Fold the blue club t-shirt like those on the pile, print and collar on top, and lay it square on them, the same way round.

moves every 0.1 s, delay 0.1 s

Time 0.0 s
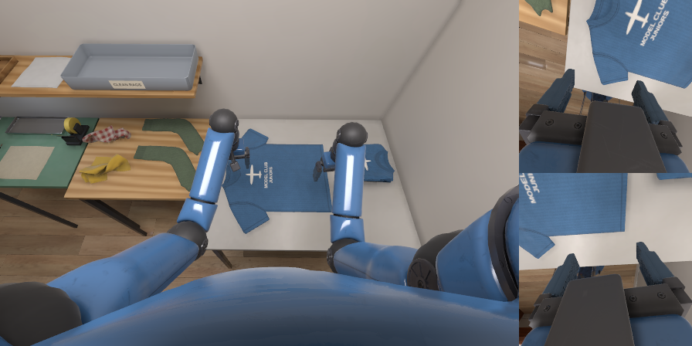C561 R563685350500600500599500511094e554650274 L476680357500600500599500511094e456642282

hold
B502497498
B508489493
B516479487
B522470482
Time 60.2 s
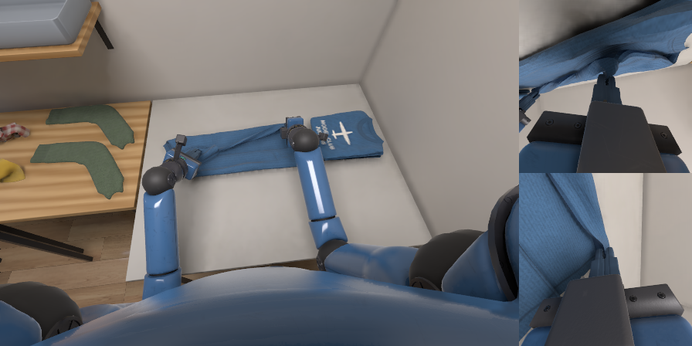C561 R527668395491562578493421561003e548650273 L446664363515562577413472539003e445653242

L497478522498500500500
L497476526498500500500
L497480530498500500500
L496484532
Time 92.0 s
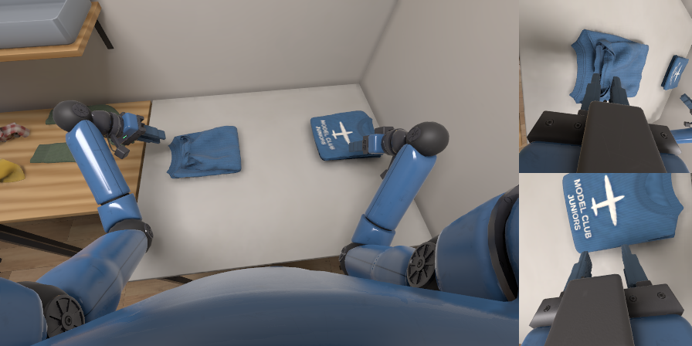C561 R578650357479584551598517512050e562650272 L421649366552578534581442510019e423639283

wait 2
R500500500
hold
Re498496496 L500500500e501496498
Re497492494 Le502493497
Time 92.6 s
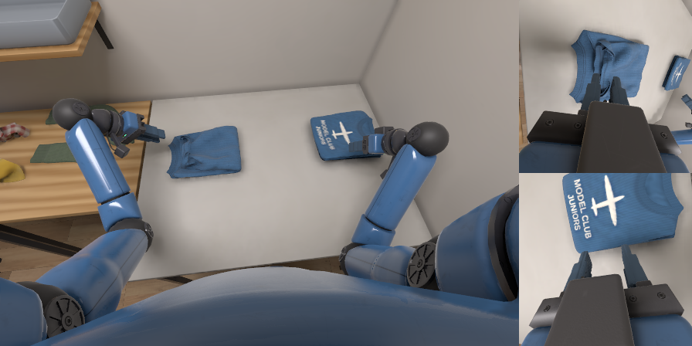C561 R578650357479584551598517512050e562650272 L421649367551579534581443510019e423639283

R500501499e496491493 Le502492496
Re496490492 L500501499e502491496
Re496488492 Le502489495
Re496486491 Le503487495
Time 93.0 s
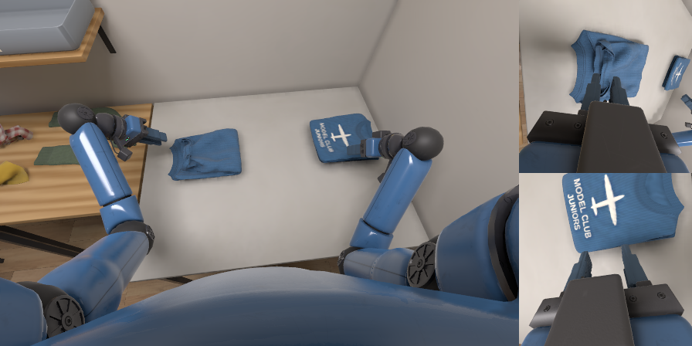C561 R578655357479584551598517512050e560651269 L421654367551579534581443510019e424640282

Re495484491 Le503485495
R500500500e495482490 Le503484495
Re495481490 Le503483495
Re495481491 Le503482495
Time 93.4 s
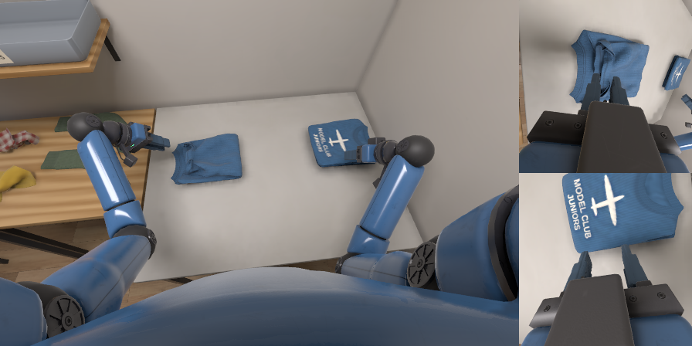C561 R578663357479584550598517512050e558652265 L421661366551579534581443510019e425642279

Re496481492 Le502482496
Re496481492 Le502482496
Re496481493 Le502482496
Re497481493 Le502482497
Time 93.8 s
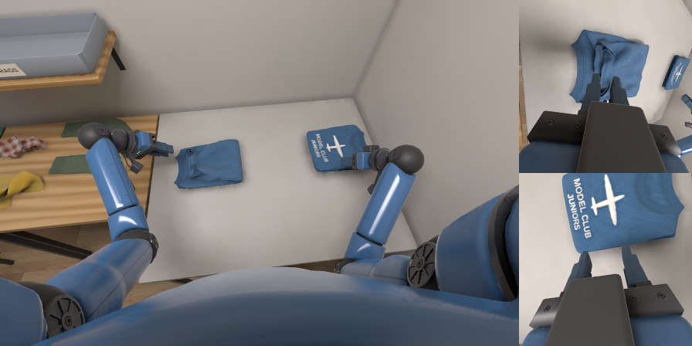C561 R578672357479584551598517512050e557652262 L421671367551579534581443510019e426643277

Re497481494 Le501482497
Re497481494 Le501481498
Re497480495 L500500500e501481498
Re498482496 Le501483499
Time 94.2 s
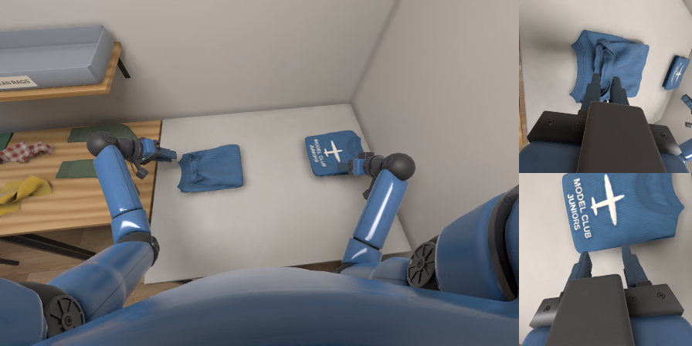C561 R578681357479584551598517512050e555652259 L421680367551579534581443510019e427644276

Re498485497 Le501486499
R500499500e499488497 Le500488499
Re499490498 L500499500e500490500
Le500493500
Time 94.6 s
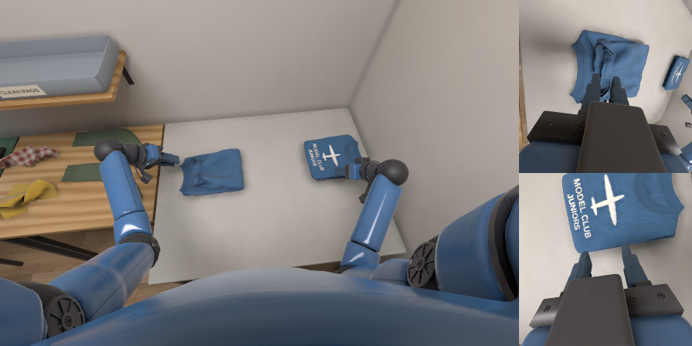C561 R578688358479584551598517512050e555652258 L421687367551579534581443510019e427644275

hold
hold
hold
L500498500
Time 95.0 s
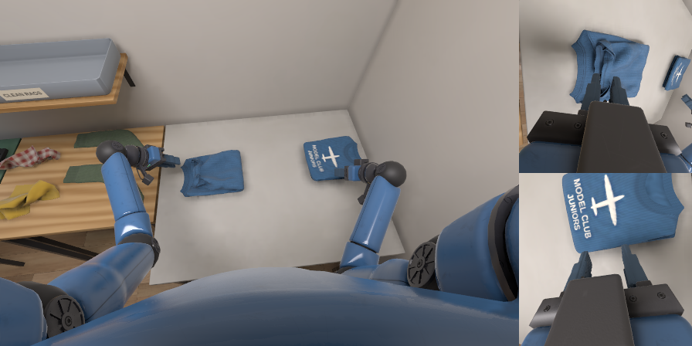C561 R578690357479584551598517512050e554652257 L421689367551579534581443510019e427644275

hold
hold
hold
L502500500498497501500
L504501501496494502497
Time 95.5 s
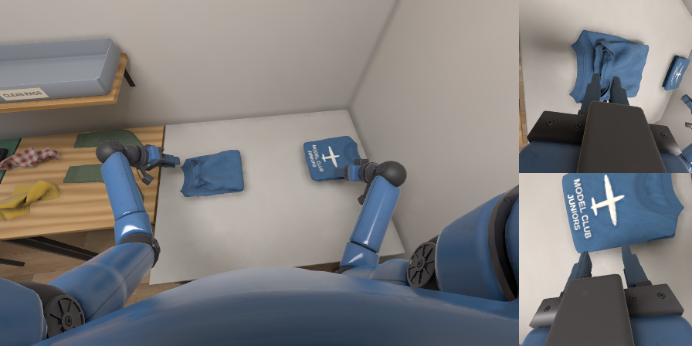C561 R578690358479584551598517512050e554652257 L421688367551579534581443510019e427644275

R500499499 L506502502495493503500
L507501502494492503500
L508502501494491504500
L508502501493490504497
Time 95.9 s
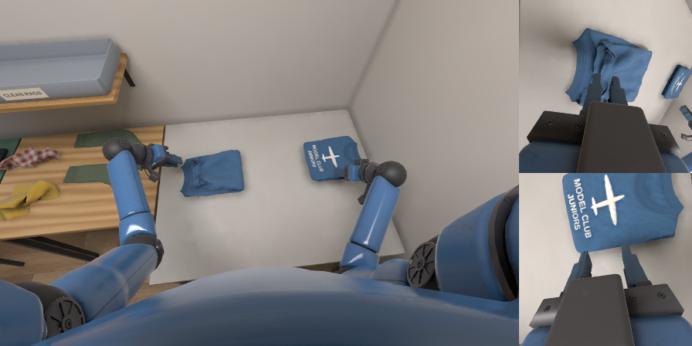C561 R578690357479584551598517512050e554652257 L423689367545583533582447523016e430644275

L509503502492489504500
L509502503492489505500
L509502503492488505500
L510503502492487504497
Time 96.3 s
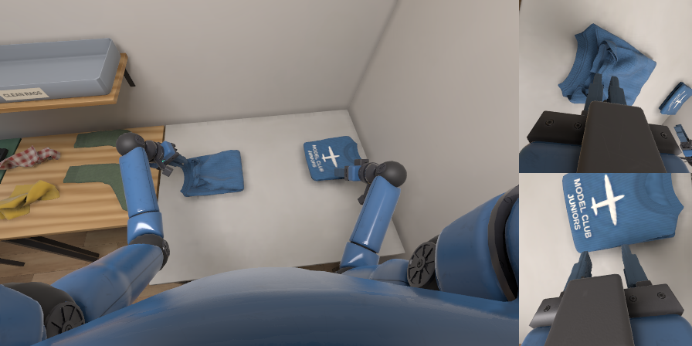C561 R578690357479584551598517512050e554652257 L427690368533590530580457542013e433645276

L510503502492487505500
L510503502491488505500
L510503502491488505500
L510503503491487505500
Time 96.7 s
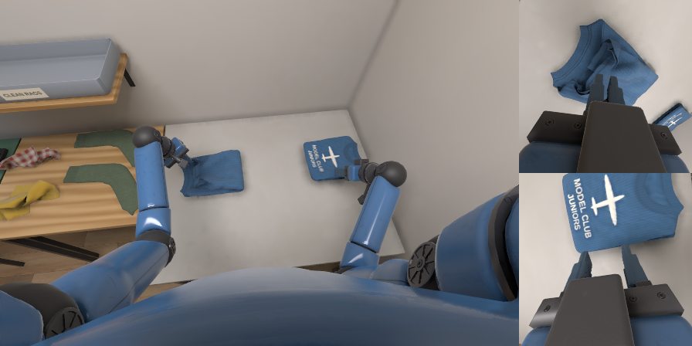C561 R578689357479584551598517512050e554652257 L432692369521595523572469562010e436644278

L510503503491487505500
L510503503492488505503
L510503502492488504500
L510502502492488504497
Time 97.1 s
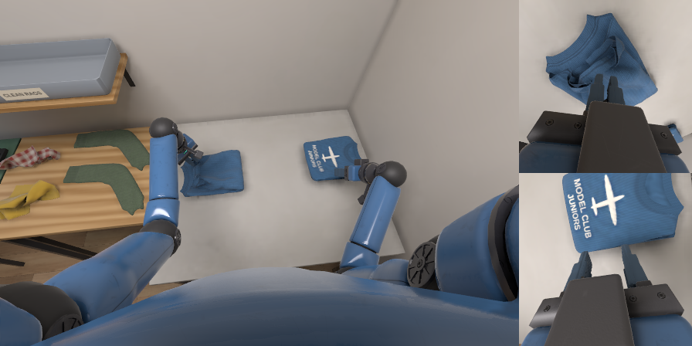C561 R578690357479584551598517512050e554652257 L436693371510599513560484578010e440642284

L509502502493489504500
L508502502493490504487
L507502501493491504500
L507501502494491503500
